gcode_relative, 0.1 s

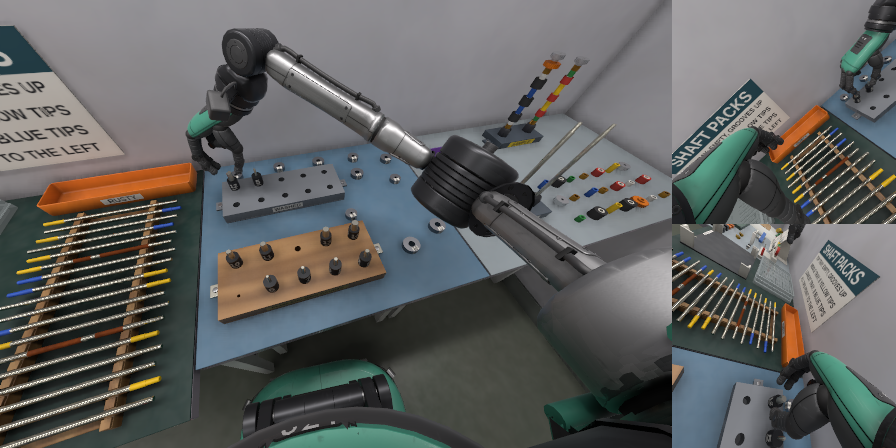R 558 129 111, -1 0 -100, 27 96 0, 32, tips 15 23 124, 24 70 125, 7 71 125, -10 40 66, -21 39 59. L 408 386 247, 0 0 -100, -100 0 0, 96, tips 15 12 123, 21 -106 124, 4 -106 125, -13 -107 122, -28 -104 102. Camera 165 -15 420, 57 -14 -81, -18 -98 4

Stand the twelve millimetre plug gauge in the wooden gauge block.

T1 G91 G1 X7.2 Y1.8 Z-16.7 A0.4 B-0.1 C-1.0 S32.5
